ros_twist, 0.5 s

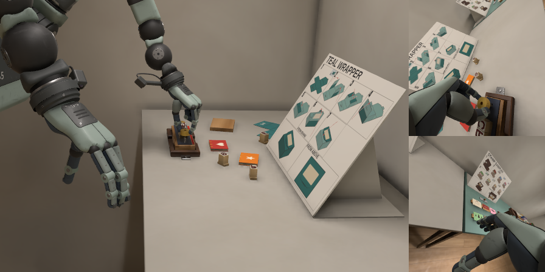R 483 -380 175, 0 0 -100, 94 -34 0, 81, tips 13 -10 103, 18 89 104, 3 90 105, -11 90 102. L 467 249 65, -1 0 -100, -95 30 0, 10, tips 13 -23 104, 13 -54 105, 5 -38 53, -8 -36 47. Base. Camera 738 -972 461, -17 93 -31, 98 19 4

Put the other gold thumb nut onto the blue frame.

right_twist: {linear: {x: 0.000, y: 0.000, z: 0.000}, angular: {x: 0.00, y: 0.00, z: 0.00}}
right_gripper: {position: 0.081}
right_thumb: {thumb_x: 0.000, thumb_y: 0.000, thumb_z: 0.000}
right_index: {index_x: 0.000, index_y: 0.000, index_z: 0.000}
right_middle: {middle_x: 0.000, middle_y: 0.000, middle_z: 0.000}
right_ring: {ring_x: 0.000, ring_y: 0.000, ring_z: 0.000}
left_twist: {linear: {x: -0.001, y: -0.007, z: -0.011}, angular: {x: 0.00, y: 0.00, z: 0.00}}
left_gripper: {position: 0.000}
left_thumb: {thumb_x: 0.000, thumb_y: 0.000, thumb_z: 0.000}
left_index: {index_x: 0.000, index_y: 0.000, index_z: 0.000}
left_middle: {middle_x: 0.000, middle_y: 0.000, middle_z: 0.000}
left_ring: {ring_x: 0.000, ring_y: 0.000, ring_z: 0.000}
cmd_vel: {linear: {x: 0.000, y: 0.000}, angular: {z: 0.000}}
